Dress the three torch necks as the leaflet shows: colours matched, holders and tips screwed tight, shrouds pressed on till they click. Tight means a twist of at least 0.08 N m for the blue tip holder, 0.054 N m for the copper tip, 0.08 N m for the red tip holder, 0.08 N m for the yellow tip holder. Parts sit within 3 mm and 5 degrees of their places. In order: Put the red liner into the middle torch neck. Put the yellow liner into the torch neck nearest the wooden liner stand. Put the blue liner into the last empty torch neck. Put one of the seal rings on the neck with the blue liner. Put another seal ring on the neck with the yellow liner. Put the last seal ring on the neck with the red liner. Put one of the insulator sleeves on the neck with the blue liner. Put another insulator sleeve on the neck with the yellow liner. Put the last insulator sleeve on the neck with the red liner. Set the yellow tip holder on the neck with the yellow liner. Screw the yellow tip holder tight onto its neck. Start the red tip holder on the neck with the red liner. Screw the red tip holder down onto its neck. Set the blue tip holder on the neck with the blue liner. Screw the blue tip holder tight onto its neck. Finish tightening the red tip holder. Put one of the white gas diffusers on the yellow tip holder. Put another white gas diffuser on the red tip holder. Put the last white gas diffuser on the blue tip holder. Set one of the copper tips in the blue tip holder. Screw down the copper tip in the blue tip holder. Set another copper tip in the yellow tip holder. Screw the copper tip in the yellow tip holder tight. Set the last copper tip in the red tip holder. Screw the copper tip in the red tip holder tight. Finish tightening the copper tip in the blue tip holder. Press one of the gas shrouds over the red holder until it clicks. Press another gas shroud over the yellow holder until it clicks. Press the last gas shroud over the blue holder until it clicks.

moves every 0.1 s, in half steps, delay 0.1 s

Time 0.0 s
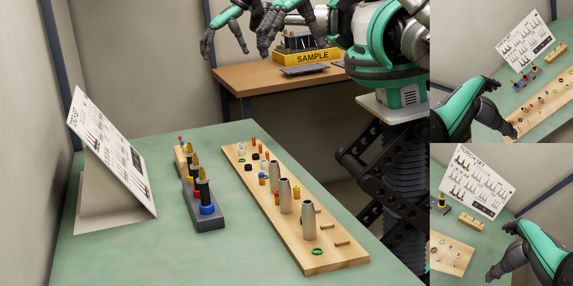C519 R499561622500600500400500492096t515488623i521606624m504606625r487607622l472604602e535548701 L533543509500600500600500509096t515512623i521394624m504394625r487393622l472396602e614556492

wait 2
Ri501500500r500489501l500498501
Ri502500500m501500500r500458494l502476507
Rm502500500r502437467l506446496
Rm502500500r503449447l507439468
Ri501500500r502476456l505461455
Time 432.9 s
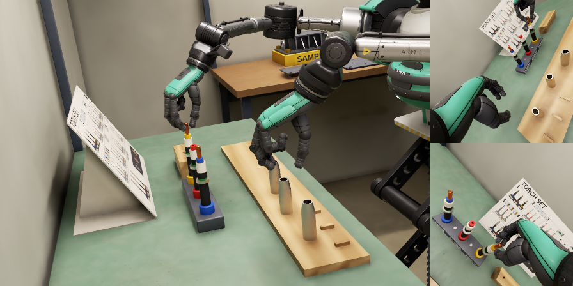C519 R471589549500600502414501448012t515534624i524560625m506560625r490540566l479539560e541545630 L520586462500600500595500470034t515478624i524429625m506429625r490460566l479461559e623546431

R496500500496398499500
R497500501496406499500t500505500i500496500m500495500
R498500499498416499500
R498500499500424500500t500505500i500495500m500495500
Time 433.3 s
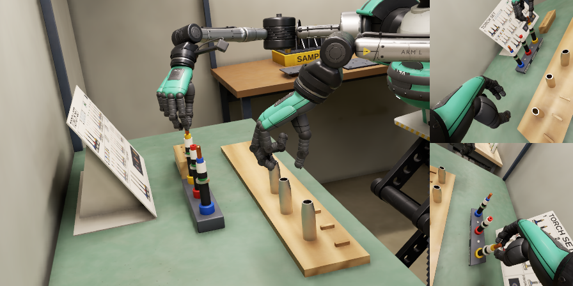C519 R470589550500600501469501405010t515534624i524560625m507559625r490540566l479539560e539553624 L520586462500600500595500470034t515478624i524429625m506429625r490460566l479461559e623546431

R501500498500448500500t500505500i499500500m500495500
Rt500505500m500495500
R502500501500496500500t500505498i499497499m500499499l500500499
Rt501509496i500494498m499498497r500500498l500500498
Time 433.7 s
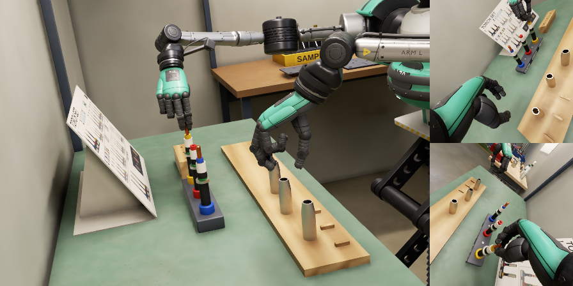C519 R470589549500600501506501400003t515538625i523558626m507554626r490540566l479539560e538553609 L520586462500600500595500470034t515478624i524429625m506429625r490460566l479461559e623546431

R502500501500502500500t501514494i499491497m499495496r500500497l501500497
R500498500500524500500t501512496i499493498r500500497
R502498501500552500500t501508497i499495498m500497499r500500497l501501497e503500582
R502498501499570502500m500500501r500500497
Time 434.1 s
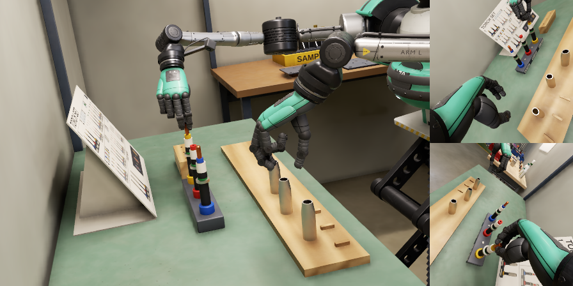C519 R470590549500600501499501400000t515540624i524556625m506552623r490540563l479539557e538553613 L520586462500600500595500470034t515478624i524429625m506429625r490460566l479461559e623546431

R503498499499582502500t502509497i498494498l500500498
R503498497500592500500t503510497i498493498m500499500r500500497l500500498
R503498497500598500500t503512496m500498499l500500498
R501498496500600500500i498492497r500501497l500501498e509454510
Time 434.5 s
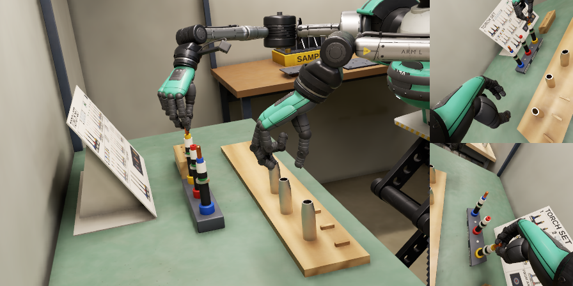C519 R470590550500600501445501416000t514540624i524556625m506551624r490540560l479539554e540551629 L520586462500600500595500470034t515478624i524429625m506429625r490460566l479461559e623546431

R501498496499602502500t503513495i498491497m500498499l500501498
R500498496500606500500r500501498
R500498496500608500500
R499498497502606501500e493474416
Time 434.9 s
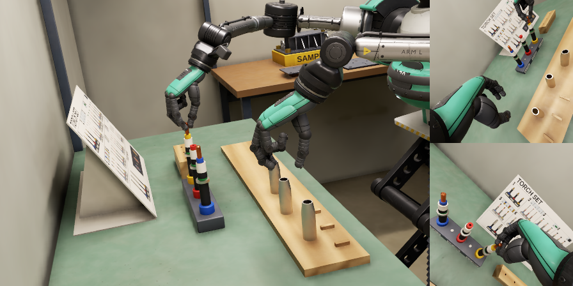C519 R471590549500600500403500474000t514540624i524556625m506551624r490541557l479540552e541543627 L520586462500600500595500470034t515478624i524429625m506429625r490460566l479461559e623546431

R497498497502606501500t504513496r499501499l500501499
R497498497502608501500
R497498497503600499500
R499498497503590499500t505515495m500499500r500502499
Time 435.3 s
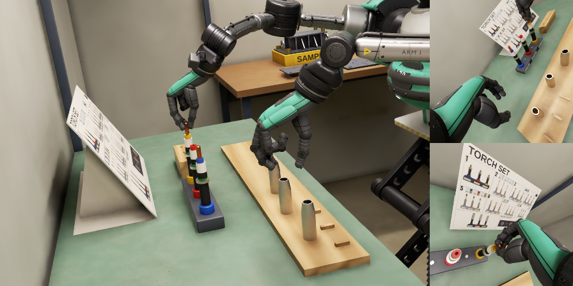C519 R471589548500600499412500548000t513540624i524555625m506550624r490542556l478541551e540540608 L520586462500600500595500470034t515478624i524429625m506429625r490460566l479461559e623546431

R499498497503578499500t504510496i499495498m500499500r500501500
R498498499500552500500t501503499i500498500m500499500
R500498500500524500500t500499500i500501500m500500499r500499500
R499498502501504498500t500498500m500501499r500499500
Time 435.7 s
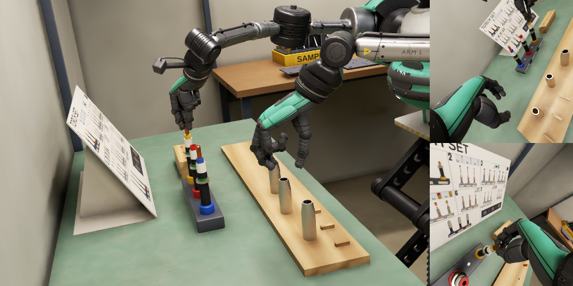C519 R470589548500600500449500586000t513540624i524555626m506551624r490543556l478542551e543544588 L520586462500600500595500470034t515478624i524429625m506429625r490460566l479461559e623546431

R500500500501488498500t500498500i499502500m500503500
R500498500501458498500t500498500i500503500m500503500
R501498503501432498500t501496500i500505500m500507501r500499502l500499501
R500498504499412497500i500505499m501509501r500499504l500499503
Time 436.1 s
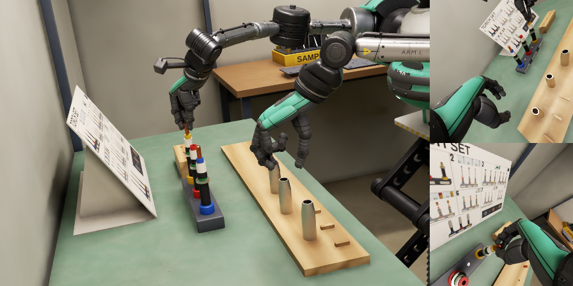C519 R470589548500600501440499580003t513537624i524557626m505552623r490542556l478542551e542543592 L520586462500600500595500470034t515478624i524429625m506429625r490460566l479461559e623546431

R501500503499402497500t502497500i500502500m501509502r500499503l501497504
R501500503498396499500t501499500m501504501r500499506l501499505
R504500501498394499500i500499500m500500501
R503498503498394499500i500499500r500500504l501500503
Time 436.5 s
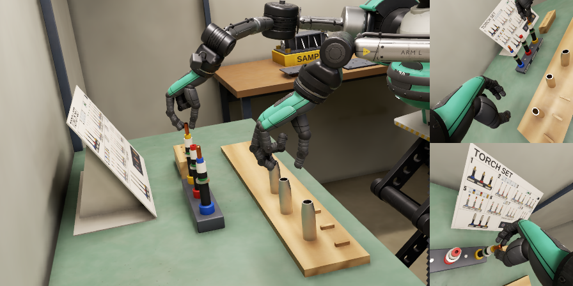C519 R470589548500600501403499525013t515533624i524561625m506562625r490540560l479539555e539543615 L520586462500600500595500470034t515478624i524429625m506429625r490460566l479461559e623546431

R501498503499394497500r500500502l500500502
R499500504499394497500r500500502l500500502
R499500504498396499500l500500502e502530524
R497500503497398501500
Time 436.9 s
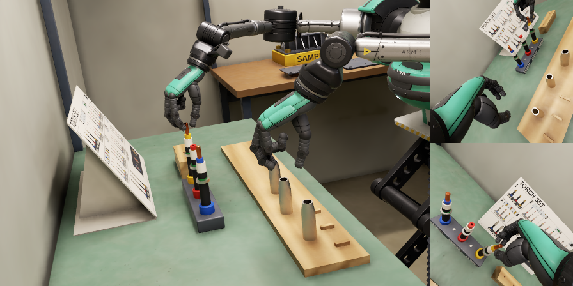C519 R471589549500600501413501451012t515533624i524560625m506560626r490540565l479539558e541548629 L520586462500600500595500470034t515478624i524429625m506429625r490460566l479461559e623546431

R497498501498398499500
R499500502498404499500t500505500i500495500m500495500
R498500499498414499500
R498500499498422499500t500505500i500494500m500494500
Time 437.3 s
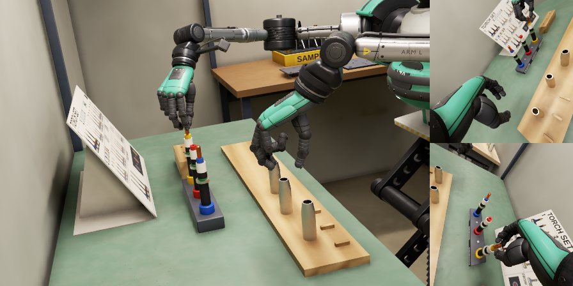C519 R470589549499600501466501406010t515534624i524560626m506560626r490540566l479539560e539554625 L520586462500600500595500470034t515478624i524429625m506429625r490460566l479461559e623546431

R501500498498442499500t500505500i500499500m500494500
R502500501500472500500t500501499i499498499m500499499
Rt501507497i499496498m500498498r500501499l500500499
Rt501510496i499494498m500497497r500500497l501500497
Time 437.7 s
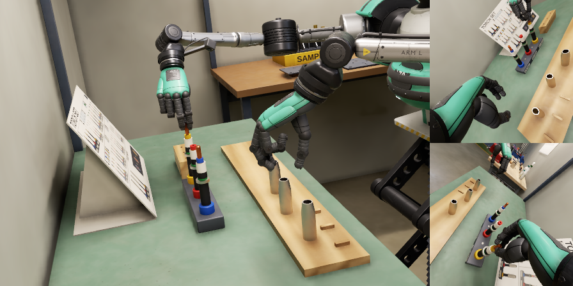C519 R470589549500600500506500400002t515538625i524556626m506554626r490540566l479539560e538554610 L520586462500600500595500470034t515478624i524429625m506429625r490460566l479461559e623546431

R500498500500500500500t501509497
R500498500500518500500m500495498r500500497
R502498501500548500500r500500497l501500497e501506575
R504498501500570500500t501509497
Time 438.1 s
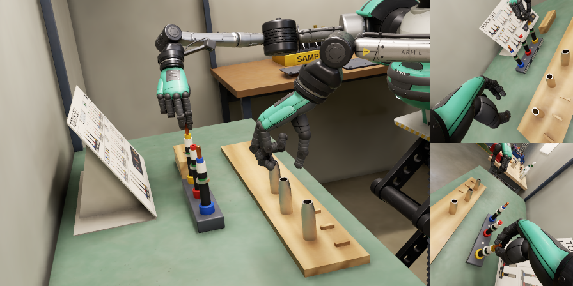C519 R470589549500600500502500400000t515539624i524555625m506554625r490540563l479539557e538554612 L520586462500600500595500470034t515478624i524429625m506429625r490460566l479461559e623546431

R504498501500584500500i498494498r500500497
R503498499500594500500t502511497r500500497l500500498e516476566
R503498497499598502500t502512496i498492497m499495497l500500498
R503498497499600502500r500501498l500501498
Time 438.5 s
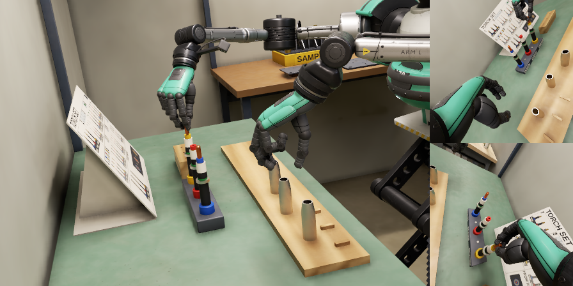C519 R470589549500600501447501415000t515539624i524555626m506553625r490540559l479539554e540552629 L520586462500600500595500470034t515478624i524429625m506429625r490460566l479461559e623546431

R501498496500602500500t502512496
R501498496500604500500t502513495m500495498l500501499e494466459
R500498496500606500500r499501499l500501499
R500498496502608501500e492476418
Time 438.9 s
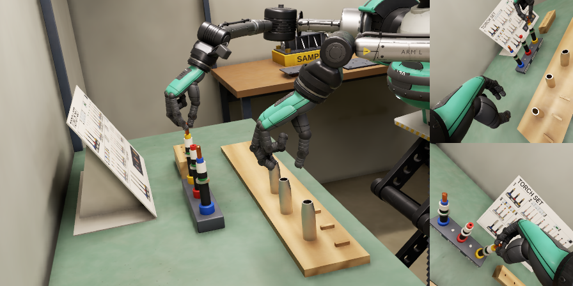C519 R471589549500600500404500472000t514540624i524554625m506552624r491541558l479540552e541545628 L520586462500600500595500470034t515478624i524429625m506429625r490460566l479461559e623546431

R497498497502608501500
R497498497502606501500r500501499l500501499
R497498497503600499500e507504381
R497498497503592499500
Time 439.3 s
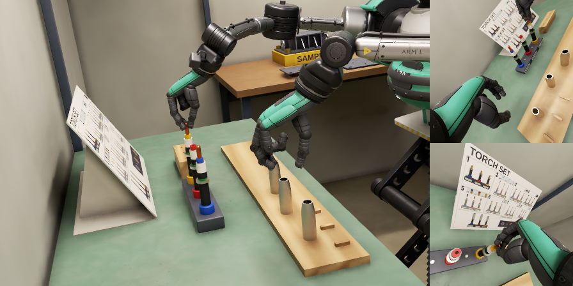C519 R471589548499600499411500546000t513540624i524554625m506550624r490541557l479541551e539543609 L520586462500600500595500470034t515478624i524429625m506429625r490460566l479461559e623546431

R497498497502580501500r500501500
R498498499500554500500t503508497i498497498m500500499r500500501l500499501
R500498500500526500500t503500500i500502500m500506501r500499506l501498505
R500498500501506498500t502494501i500506500m500509501l501498508
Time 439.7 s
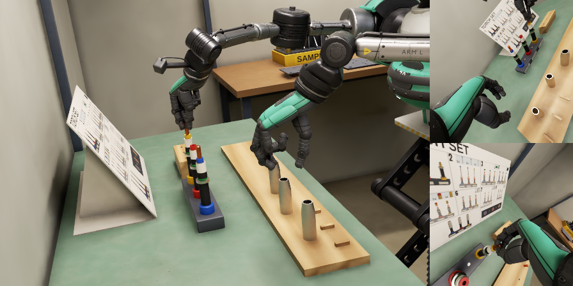C519 R470589548499600500449500586000t513540623i524554625m506551624r490542556l478542551e543545588 L520586462500600500595500470034t515478624i524429625m506429625r490460566l479461559e623546431

R499498502501490498500t502493501i500506500m501509502r500499504
R499498502500462500500m501508502r500500502
R501500503500434500500r500500502l500500502e478478598
R503500503499414497500m500501500
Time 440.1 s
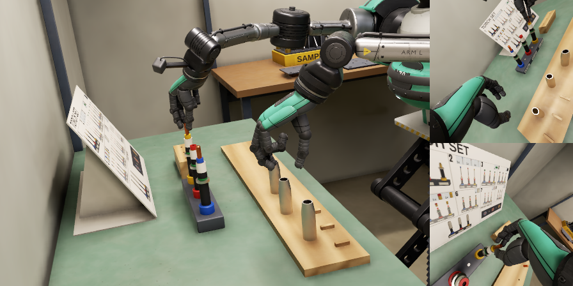C519 R470589548499600500442499581012t515534624i524560625m506561625r490541562l479540558e542545592 L520586462500600500595500470034t515478624i524429625m506429625r490460566l479461559e623546431

R503498503499402497500i500499500m500499500r500500502
R503500503498396499500r500500502e496500612
R501498503498394499500
R501500503498394499500r500499501
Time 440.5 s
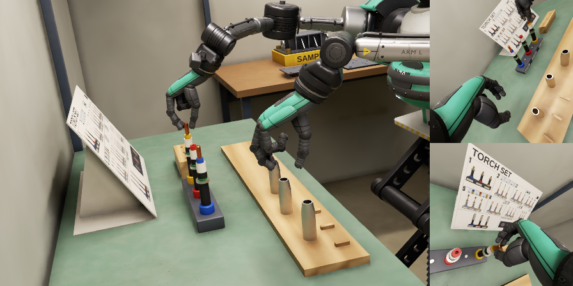C519 R470589548500600500404500527013t515533624i524560625m507561625r490541565l479539560e539542615 L520586462500600500595500470034t515478624i524429625m506429625r490460566l479461559e623546431

R499498502498394499500e508524569
R499498502498396499500
R499496502498398499500
R497500503498398499500
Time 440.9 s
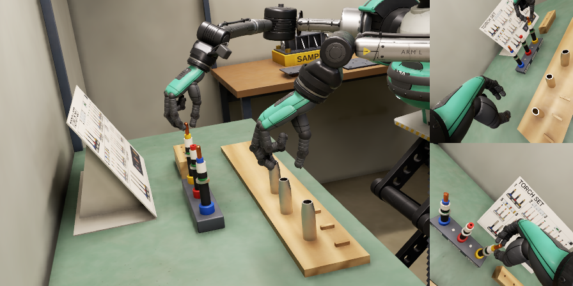C519 R471589549500600501411500453012t515533624i524560625m507561625r490540566l479539560e541547629 L520586462500600500595500470034t515478624i524429625m506429625r490460566l479461559e623546431

R495500502498398499500
R497500501498402499500t500505500i500497500m500495500e489522451
R498500499496412499500i500496500
R498498499498420499500t500505500i500496500m500494500
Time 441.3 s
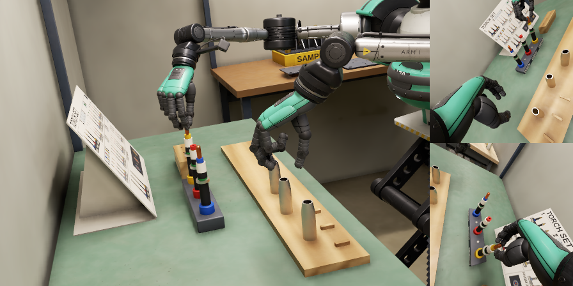C519 R470589550500600501464501407011t515534624i524559625m507560626r490540566l479539560e539553625 L520586462500600500595500470034t515478624i524429625m506429625r490460566l479461559e623546431

R501500498497440501500t500505500i499500500m500494500
R503500499499470502500t500505500m500494500
Rt500504499i499498500m500499499
Rt501510496i499495499m499498497r500501498l500500498
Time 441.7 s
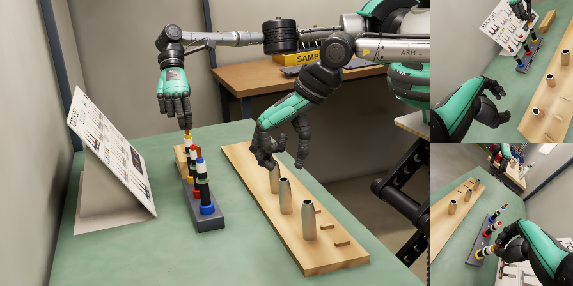C519 R470589549500600499506499400003t515537625i523558625m507553626r490540566l479539560e538553611 L520586462500600500595500470034t515478624i524429625m506429625r490460566l479461559e623546431

Rt501514494i499492498m499495496r500500497
R500500500500516500500t501514494i499493497m499493496r500500497l501500497
R500498500500546500500t501509497i499495498m500495498r500500497
R502498501500568500500t501510497r500500497l501501498e507502588
